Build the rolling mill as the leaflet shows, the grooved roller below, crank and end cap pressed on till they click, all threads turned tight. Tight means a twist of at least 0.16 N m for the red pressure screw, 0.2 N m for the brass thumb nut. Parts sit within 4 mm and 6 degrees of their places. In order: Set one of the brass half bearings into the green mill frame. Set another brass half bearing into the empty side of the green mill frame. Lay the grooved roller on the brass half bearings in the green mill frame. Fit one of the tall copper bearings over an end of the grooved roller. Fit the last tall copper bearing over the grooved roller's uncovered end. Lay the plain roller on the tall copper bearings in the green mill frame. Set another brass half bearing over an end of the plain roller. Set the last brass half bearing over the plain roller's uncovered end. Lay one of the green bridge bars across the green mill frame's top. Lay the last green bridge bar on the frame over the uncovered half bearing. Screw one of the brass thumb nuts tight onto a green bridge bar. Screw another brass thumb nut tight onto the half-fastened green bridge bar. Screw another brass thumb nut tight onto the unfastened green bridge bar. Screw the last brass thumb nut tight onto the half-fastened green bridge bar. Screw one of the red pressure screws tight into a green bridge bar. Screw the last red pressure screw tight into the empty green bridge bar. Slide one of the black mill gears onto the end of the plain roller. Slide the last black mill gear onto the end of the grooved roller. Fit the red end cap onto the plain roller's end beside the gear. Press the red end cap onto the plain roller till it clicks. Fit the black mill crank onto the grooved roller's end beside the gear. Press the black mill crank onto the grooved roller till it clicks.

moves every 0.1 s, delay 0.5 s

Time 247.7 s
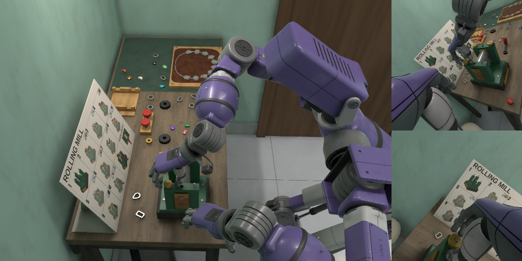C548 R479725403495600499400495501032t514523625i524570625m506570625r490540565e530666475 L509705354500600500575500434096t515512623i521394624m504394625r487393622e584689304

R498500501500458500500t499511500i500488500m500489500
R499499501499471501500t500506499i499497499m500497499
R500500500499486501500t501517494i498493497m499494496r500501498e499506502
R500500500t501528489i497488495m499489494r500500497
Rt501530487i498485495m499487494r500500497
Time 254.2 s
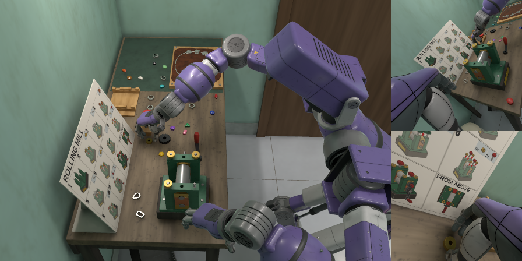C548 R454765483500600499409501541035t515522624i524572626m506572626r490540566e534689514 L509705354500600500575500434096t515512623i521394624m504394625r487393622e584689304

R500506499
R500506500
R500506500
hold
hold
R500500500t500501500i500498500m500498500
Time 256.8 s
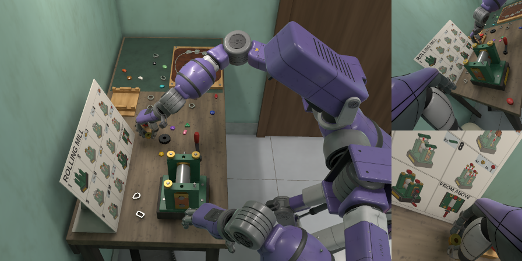C548 R454760481500600500406500534018t515530624i524563625m506564625r490541557e535687515 L509705354500600500575500434096t515512623i521394624m504394625r487393622e584689304

R528463450500462499500
R529467447500461499500
R530470445500461499500e491496484
R531475444499462499500e488497479
R532479443499463499500e485499473
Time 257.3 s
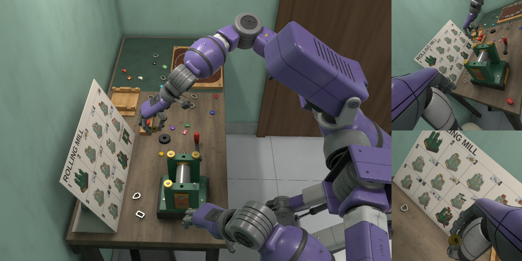C548 R465731462499600501403499476018t515530624i524563625m506564625r490542556e541673520 L509705354500600500575500434096t515512623i521394624m504394625r487393622e584689304

R533484440500465499500e483503468
R533490441500468500500e482504463
R532500444500471500500e483507462
R527510452500476499500e486510465
R519519465499483499500
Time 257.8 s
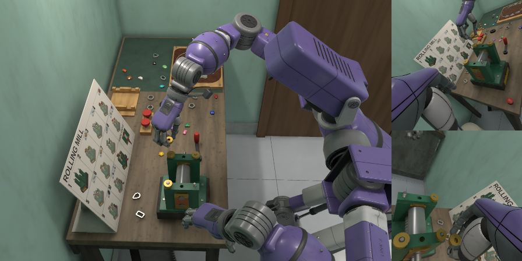C548 R480715434499600501440500420018t515530624i524563625m506564625r490542556e539670515 L509705354500600500575500434096t515512623i521394624m504394625r487393622e584689304

R512524479499488500500
R505519492500494500500
R501508497500497500500
hold
hold
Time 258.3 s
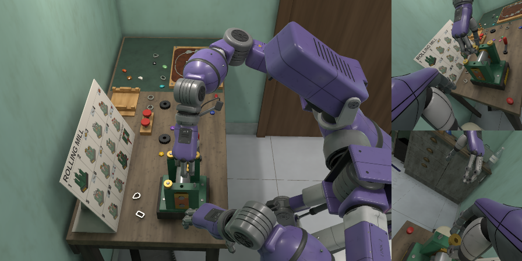C548 R495713408499600501485501401018t515530624i524563625m506564625r490542556e530673497 L509705353500600500575500434096t515512623i521394624m504394625r487393622e584689304

R500500501
R501502502499501501500
R503503502498501503500
R503505502498500503500
R502505501
R500506501t500513497r499501499
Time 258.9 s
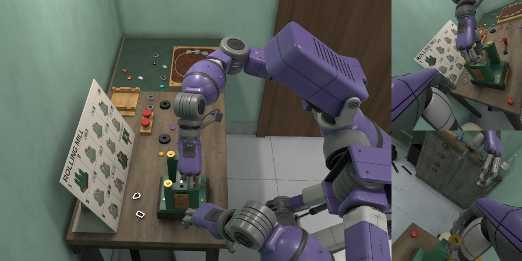C548 R498720402500600501497501400018t515530624i524563625m506564625r490542556e528678492 L509705354500600500575500434096t515512623i521394624m504394625r487393622e584689304

R500506500
R500506500
R500506500
R500505500
hold
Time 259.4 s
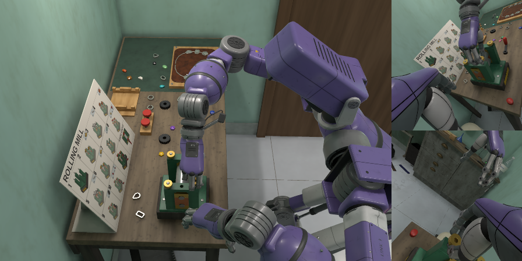C548 R499722403496600498496498400018t515530624i524563625m506564625r490542556e529679495 L509705354500600500575500434096t515512623i521394624m504394625r487393622e584689304

hold
R500501500t501507498i499497499m500495498
R499501500501500498500t500501500i500499500m500499500
R499500499501500497500t500499500i500501500m500501500
R498500501501500497500t500499500i500501500m500502500
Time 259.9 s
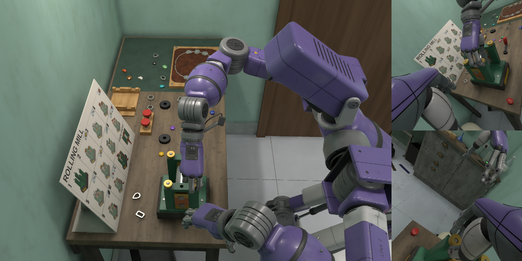C548 R499725403496600498496498400018t514530624i524563625m506564626r489543555e528680495 L509705353500600500575500434096t515512623i521394624m504394625r487393622e584689304

R498500508t500498500i500502500m500502500e501498503
R496500514t500498500i500503500m500503500e502499509
R488500513t500495500i499504499m500504499r500499503e501500504
R480501512t501496500i499501499r500499505
R483501523t501497500i497495499r500499505
R494501533i497490499r501499505
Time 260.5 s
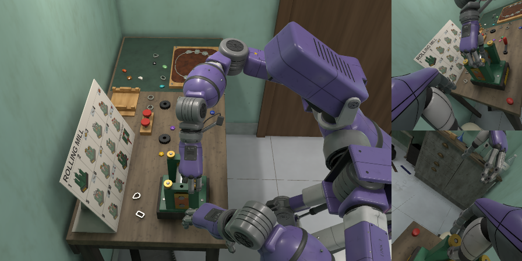C548 R498724403499600499496499400022t514528624i524564625m506566626r489543555e528681494 L509705354500600500575500434096t515512623i521394624m504394625r487393622e584689304

R509501521i499486498m500499500r501499505
R521499500i500492499r500499504
R527499490i501499500r500499503e503492504
R529500490i501502501e503491504
R523502475m501504502e497493487
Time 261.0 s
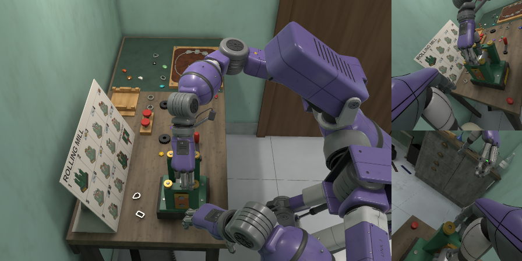C548 R493724409500600499496499400038t515524624i524582626m506572625r489542560e529681497 L509705353500600500575500434096t515512623i521394624m504394625r487393622e584689304

R509503461m502510503e491495468
R492503476m502513504e493500477
R478504504m501515505
R471500516m500502501
R471500513m499497499
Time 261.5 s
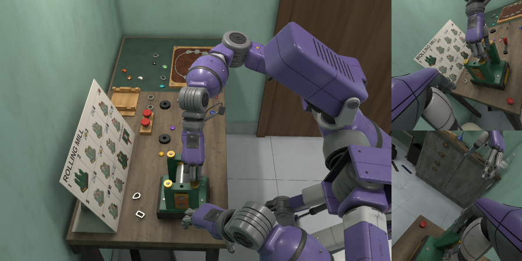C548 R502724412499600499495499400028t515523624i523569625m505563622r490540566e531679504 L509705354500600500575500434096t515512623i521394624m504394625r487393622e584689304

R478500521m499492498
R491501532i497488499
R507501523i498483498m500499500e506498520
R521500501i500485498e504494508
R528499490i501499500e503492505
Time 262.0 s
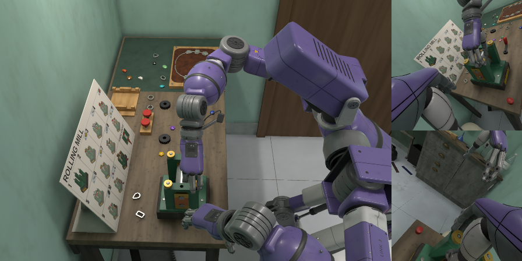C548 R498725406500600499497499400038t515523624i525575626m507578627r490540566e529680496 L509705354500600500575500434096t515512623i521394624m504394625r487393622e584689304

R529501489i501503501e503494505
R523501475i501504501e496494485
R510502462i500502500m501510503e491496469
R492502477m501513504
R479504504m501515505
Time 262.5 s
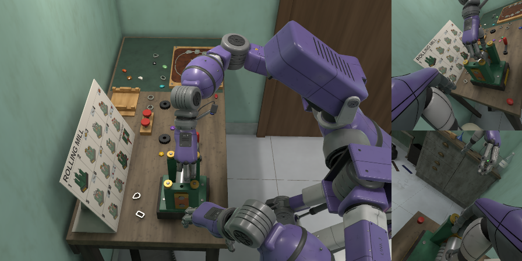C548 R496725414500600499496499400031t515523624i523567625m506570625r490540566e530681502 L509705354500600500575500434096t515512623i521394624m504394625r487393622e584689304

R472501516m500502500
R471499513m500497499
R477500521m499492498
R490501532i497488499e506501522
R507500523i498483498e506495520
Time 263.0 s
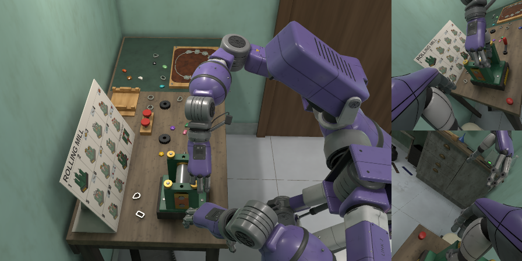C548 R503724403499600500496500400032t515523624i524570625m506571625r490540566e529679496 L509705353500600500575500434096t515512623i521394624m504394625r487393622e584689304

R521499501i500485498
R528499490i501499500
R529501489i501503501
R522502476i501504501m501504502
R511502460i500502500m501509503e491494467
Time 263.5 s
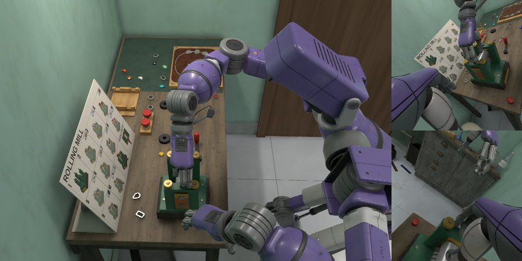C548 R492725413500600499496499400037t515523624i523579626m506571625r490540566e529682500 L509705353500600500575500434096t515512623i521394624m504394625r487393622e584689304

R502502466m501512504
Ri500501500m501513504
R493500502m500501500
R489499507
R490500504m499497499
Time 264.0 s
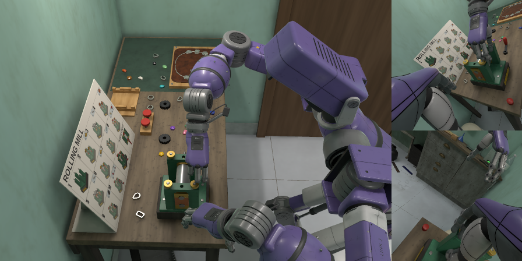C548 R503724411499600499496499400028t515523624i524569625m506564623r490540566e530679502 L509705354500600500575500434096t515512623i521394624m504394625r487393622e584689304

hold
Rm500499500
hold
R500500502
R495500507
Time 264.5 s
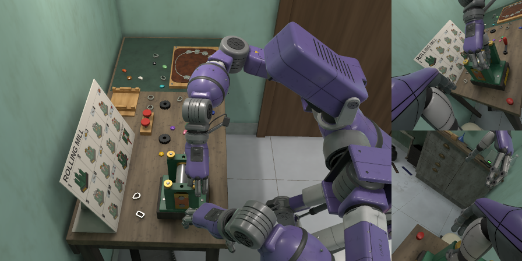C548 R503725402500600500496500400034t515523624i524571625m507573626r490540566e528679495 L509705354500600500575500434096t515512623i521394624m504394625r487393622e584689304

R489500512
R481500511
R476500511
R480501523m500495499
R491502534i498490499m500499500e506502523
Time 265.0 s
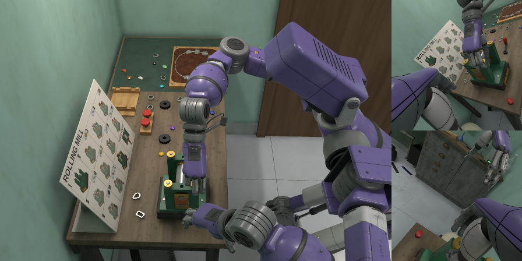C548 R501725403500600500496500400033t515523624i524571625m506571625r490540566e528679495 L509705353500600500575500434096t515512623i521394624m504394625r487393622e584689304

R505501525i498485499e507496521
R515499504i500490499
R519499493i500499500
R519501494i501502500
R521501497i500503500
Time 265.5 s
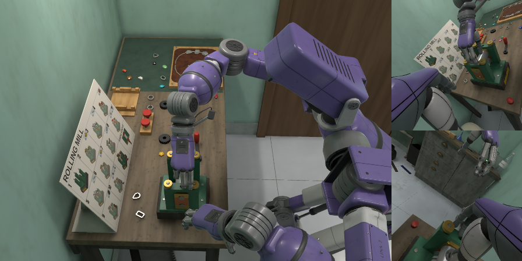C548 R493724408500600499496499400038t515523624i525582626m506571625r490540566e528682497 L509705353500600500575500434096t515512623i521394624m504394625r487393622e584689304

R523501493i500502500
R516502477m501505501
R506501463m501506501e491496470
R500501469m500508502e493495473
R498500484m500503501
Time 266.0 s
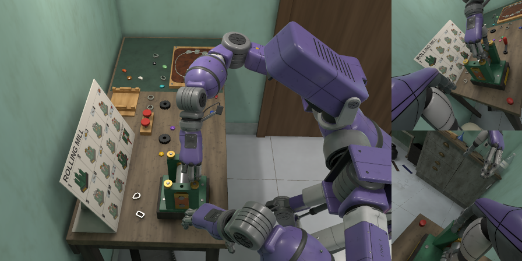C548 R499724413499600500496500400031t515523624i524569625m506568625r490540566e531681503 L509705353500600500575500434096t515512623i521394624m504394625r487393622e584689304

R493500499m500499500
R487499505
R485500511
R485500514
R481500512
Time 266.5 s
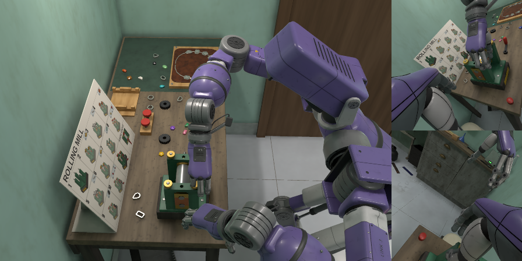C548 R505725401500600500496500400034t515523624i524571625m507573626r490540566e529679496 L509705353500600500575500434096t515512623i521394624m504394625r487393622e584689304

R476501510m499496499
R480501522e502502509
R490501534i498491499
R503500525i498484498
R515501506i500484498
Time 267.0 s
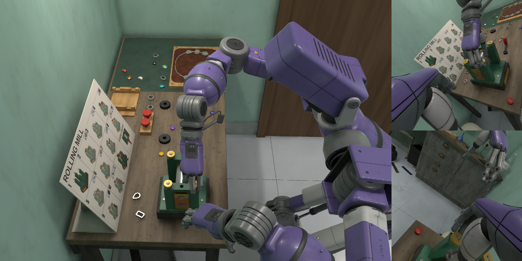C548 R499725405500600499496499400034t515523624i524571625m507574626r490540566e529680496 L509705353500600500575500434096t515512623i521394624m504394625r487393622e584689304

R519499494i500498500
R520500494i501502501
R521500497i500503501
R522502494i500502500m501503501e502494502
R515502477m501505502e496493485
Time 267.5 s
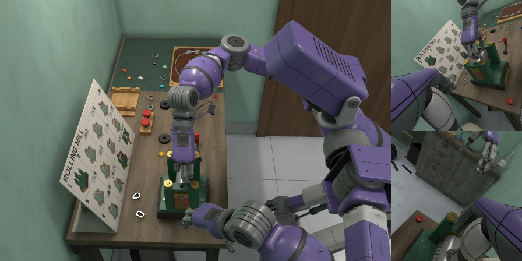C548 R493725415500600499496499400033t515523624i523571625m506570625r490540566e530682502 L509705354500600500575500434096t515512623i521394624m504394625r487393622e584688304

R505501463m501505502e491496470
R493501471m501508502e492498472
R486501490t500503500i500498500m500498500e496503487
R484501502497500500500t500509500i500492500m500489500e498508498
R487501503494500500500t500512500i500489500m499487500
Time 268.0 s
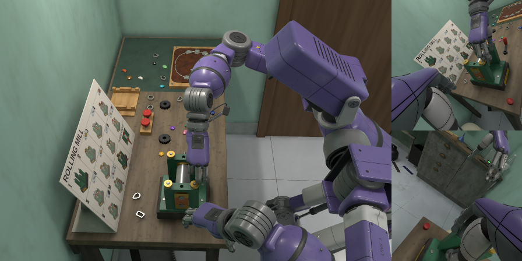C548 R504725412500600499496499400031t515523624i523570625m506567624r490540566e531680504 L509705354500600500575500434096t515512623i521394624m504394625r487393622e584689304

R491501502t500503499i500498500m500498499
Rt501511496i499498498m499495496r500500498
Rt501524490i499493496m499489493r500500497
Rt502531487i498487495m499485493r500500497
R499500500500501500500t501529488r500500497
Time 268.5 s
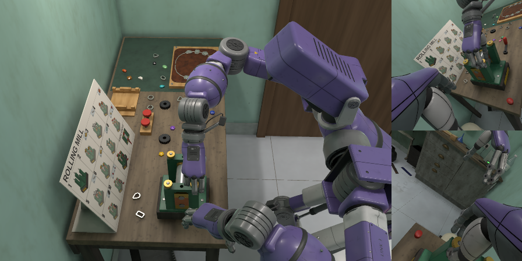C548 R500725403500600497496497400023t515528625i524566625m507566626r490540566e528680495 L509705354500600500575500434096t515512623i521394624m504394625r487393622e584689304

R499499499500507500500t501529487i498486495m500484493r500500497
R499499499500515500500r500500497
R499499499499519501500t501529487r500500497
R499499500499520501500i498487496r500501497
R499499500500519500500e506479503
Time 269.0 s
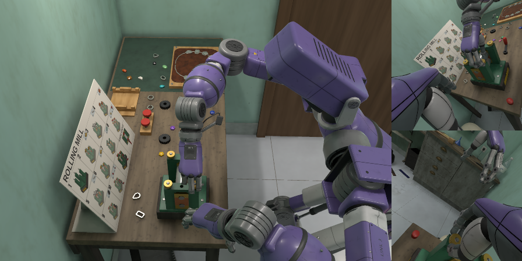C548 R499725403500600495496495400017t517532623i524563624m506565625r490540563e528682496 L509705354500600500575500434096t515512623i521394624m504394625r487393622e584689304

R498499500500519500500
R498499500500520500500t506530487i497489496m498483493r500501498
R498500500500520501500
R497500500500519501500
R496499501500520500500t509530487m498482492r500501500e504483492
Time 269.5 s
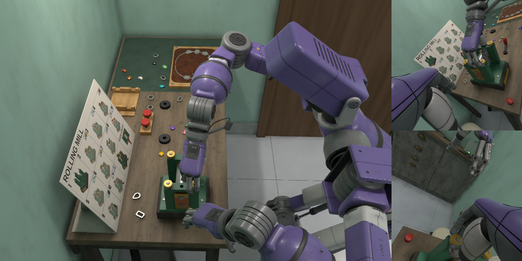C548 R499725403499600495470495405016t513532623i524561624m508566625r490541558e530677499 L509705354500600500575500434096t515512623i521394624m504394625r487393622e584689304

R496499501500521500500e504483491
R496500502500520501500e503486490
R496500502500520501500e502489489
R496499503500521500500e502490487
R496499503501521500500t511530487i498492497m498481492
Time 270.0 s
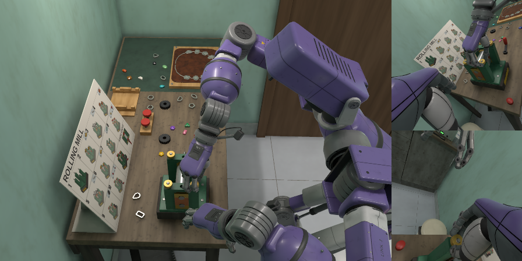C548 R500725402497600495444495417016t511532623i524560624m507566625r490542556e532668497 L509705353500600500575500434096t515512623i521394624m504394625r487393622e584689304

R496500503501520501500e499497488
R496499503500513501500t513530487e498501493
hold
Rt504526488m499479491
Rt496520490i498491497m499480492
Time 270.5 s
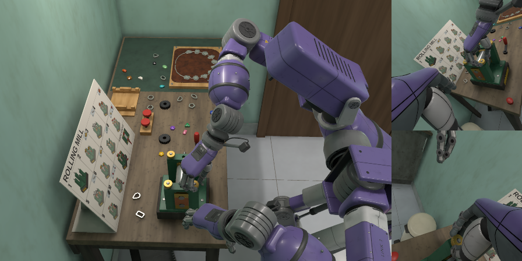C548 R500725402496600496418495444015t510532623i524559624m507567625r490543556e533661491 L509705353500600500575500434096t515512623i521394624m504394625r487393622e584689304

Rt494512495
R499497507t494512494i499490496
R499494507t494513494i499490496m498481492e500502505
R499491507t494510495m499482492e499505506
R499490507501498500500t495508497i499491497m499483493e499505507
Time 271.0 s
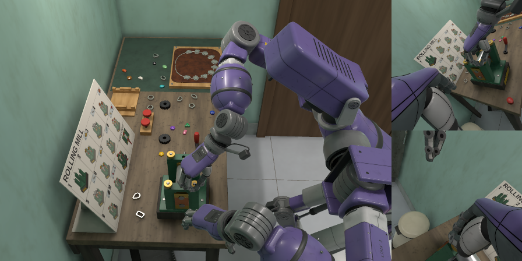C548 R499725401495600497411494455000t525551617i523556623m507564625r490543556e533661488 L509705353500600500575500434096t515512623i521394624m504394625r487393622e584689304

R502494504501481499500t494499500i499496498m500492496r500499502
R502496502500464500500t493483505i500505500m499502498r500498506
R500499502500456500500t492472507i500512501m501518504r500499507
R499499501500457500500t495474506i501511501m500517504r500499506
R499499500499469500500m500510502r500499505
hold
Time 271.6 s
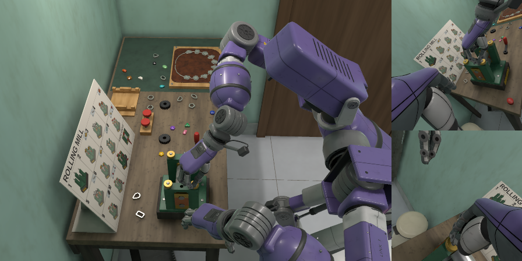C548 R498723402495600497410494456000t523552617i523557624m507560625r490543556e532663489 L509705353500600500575500434096t515512623i521394624m504394625r487393622e584689304

R501503500
R501507500500500500500
R500510500
R499509500t500503500m500499500e500500500
R500505500t500508500i500494500m500493500e500499499
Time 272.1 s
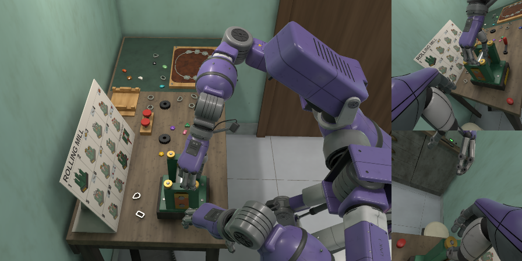C548 R498722403498600495457495410030t515525624i524570625m506570625r490541565e531674499 L509705354500600500575500434096t515512623i521394624m504394625r487393622e584689304

Rt500512500i500489500m500488500
Rt499505500i500489500
Rt500499500i500498500m500500499
Rt501511496i499497498m500495497r500500499
Rt502525491i498492496m500489494r500500497
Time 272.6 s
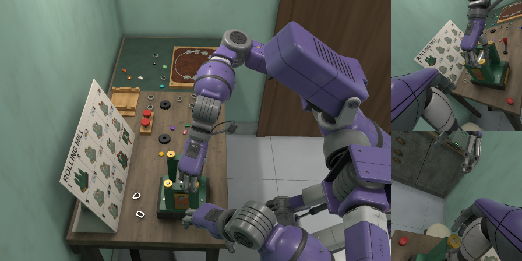C548 R498725403498600495459494409032t515524625i524570625m506571625r490540566e530676499 L509705354500600500575500434096t515512623i521394624m504394625r487393622e584689304

Rt504535485i497485494m499483492
Ri497484494m499482492r500500497
Rr500500497
Rr500500497
Rr500500497
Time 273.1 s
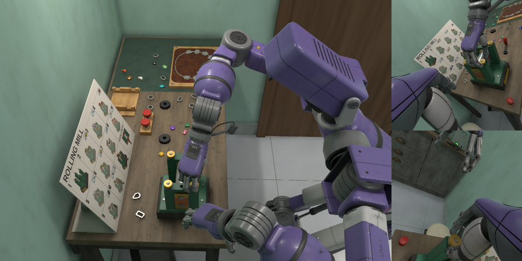C548 R498725403498600495459494409020t515529625i524564626m506565626r490540566e530675499 L509705353500600500575500434096t515512623i521394624m504394625r487393622e584689304

Rr500501497
hold
R500500500500505500500r500501498
R500500500500512500500
R500499500500517500500r500501498
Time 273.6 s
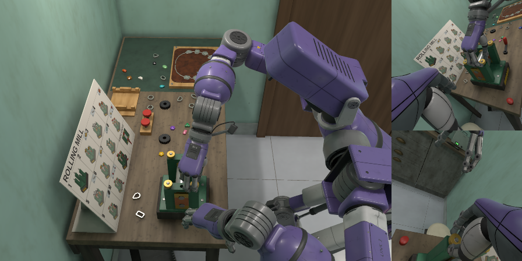C548 R499725403498600495459495409017t515532624i524563625m506564625r490540561e530676499 L509705354500600500575500434096t515512623i521394624m504394625r487393622e584689304

R499499500500518500500
R499500500500518500500
R499500500500518500500e502486491
R499500500500519500500t510533485i498486495r500501500
R498499501500519500500
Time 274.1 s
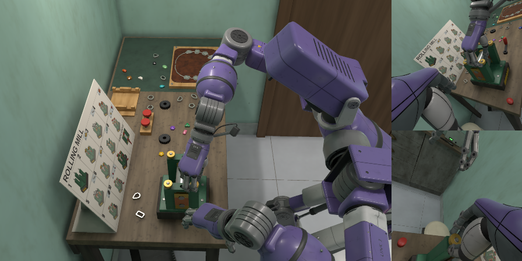C548 R499725403498600495453495412017t514532624i524563625m506564625r490542557e531674499 L509705354500600500575500434096t515512623i521394624m504394625r487393622e584689304

R498499501500515500500
R498499501501510501500t512533485m498480490
R498499501501508501500
R498499502500507500500t514533485
R498499502500507500500
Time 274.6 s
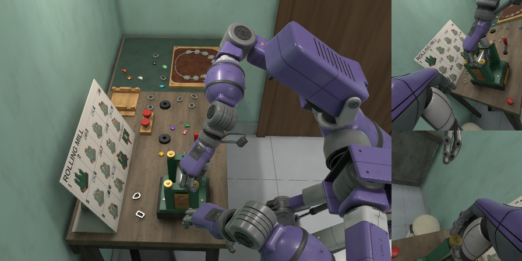C548 R499725402496600496425495434016t510532624i524561624m507565626r490543556e532668495 L509705353500600500575500434096t515512623i521394624m504394625r487393622e584689304

R498499502500507500500
R498499502501507500500t515533485m501481491
R498499502501507500500
R498500502500507500500
R498500502500507500500
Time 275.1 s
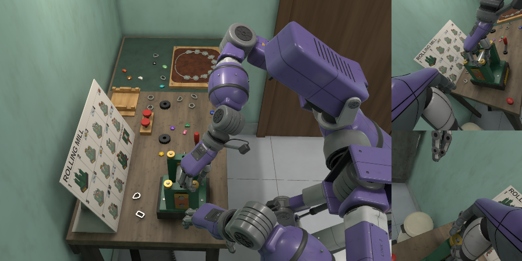C548 R499725402496600496416494446015t510532624i525560624m504565626r490543556e532666492 L509705353500600500575500434096t515512623i521394624m504394625r487393622e584689304

R498499502500507500500t515533484m499480490
R500500500500499500500
hold
R499500502t508531486m499479490
Rt493515493m500483493
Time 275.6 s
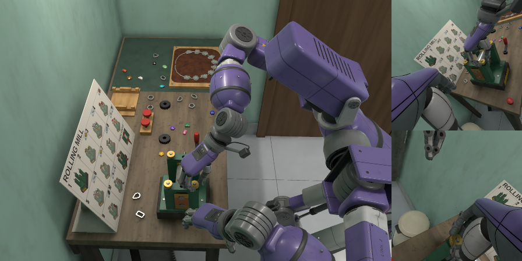C548 R499725402495600497411495454015t511532624i525560624m506566626r490543556e531665490 L509705353500600500575500434096t515512623i521394624m504394625r487393622e584689304

Rt492511495i498489496m501483493
hold
R501497504t492510495
R502494504t492508497i498491497m499484494
R502491504t491505498i498493497m499486494
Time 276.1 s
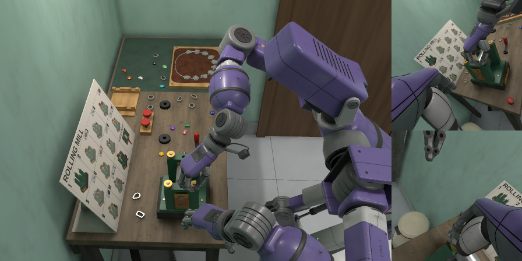C548 R499726401495600496411494455000t527552617i523557623m504562624r490543556e531665489 L509705353500600500575500434096t515512623i521394624m504394625r487393622e584689304

R502489504t491502499i499494498m499487494
Rt492498501i499496498m499490495
R503498502t492483506i501501501m499497499r500497510
Rm500503502
Rr500498507
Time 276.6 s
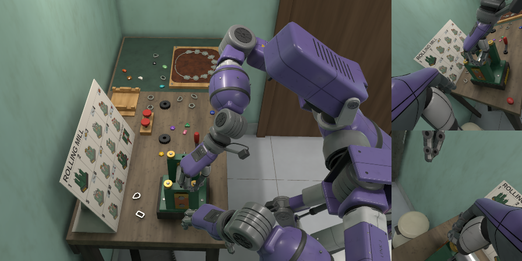C548 R498725401495600497411494455000t527552618i523556624m507562626r490543556e531665489 L509705353500600500575500434096t515512623i521394624m504394625r487393622e584689304

Rr500500502
hold
R500500500500497500500t500495500i500505500m500505500
R499500500500488500500t500490500i500510500m500511500
R499500501500478500500t500489500i500512500m500512500
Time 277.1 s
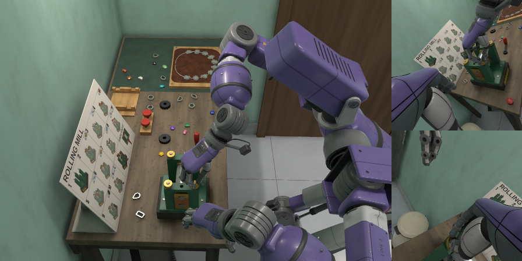C548 R499722402495600497411494455005t516537623i524558625m506557624r490540565e532664490 L509705354500600500575500434096t515512623i521394624m504394625r487393622e584689304

R499499501500471500500
R498499502500469500500
R498500501500471500500e499512511
R498501501500476501500
R499504500501487501500
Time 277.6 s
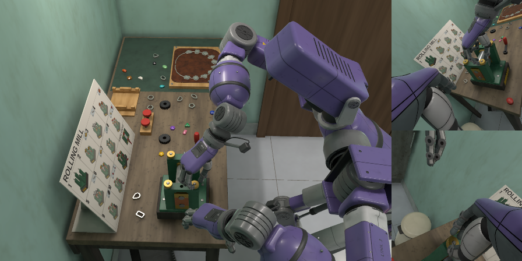C548 R499722402496600496416494446022t515529624i524565625m506566625r490540566e532665491 L509705353500600500575500434096t515512623i521394624m504394625r487393622e584689304

R500508500501495500500
R501509500
R500507500t500503500i500497500m500497500
R500503500t500508500i500492500m500491500
Rt500511500i500489500m500489500
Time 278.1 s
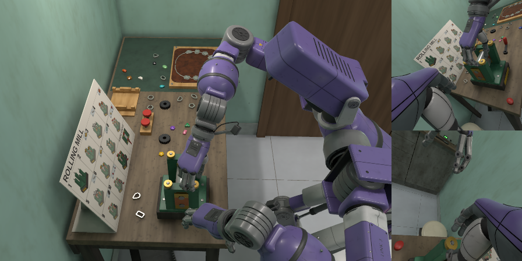C548 R498722403497600495450494413033t515523624i524571625m506571625r490540566e531672498 L509705354500600500575500434096t515512623i521394624m504394625r487393622e584689304

Rt500503500i500497500m500498500
Rt501509497i499498499m500498498r500500499
R500501500t502521493i498493497m499492496r500500497
Rt503529488i498487495m499487494
Rr500500497
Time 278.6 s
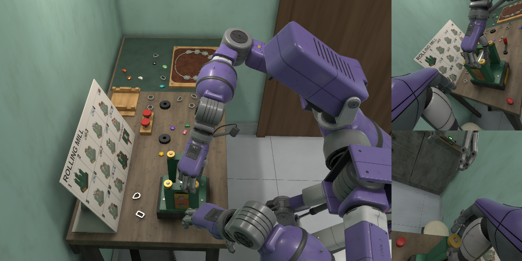C548 R498725403498600496452495412023t515528624i524566625m506566625r490540566e531674498 L509705354500600500575500434096t515512623i521394624m504394625r487393622e584689304

Rt503529488i498486495m500486494r500500497
hold
Rr500500497
hold
Rr500501497
R500500500499502500500
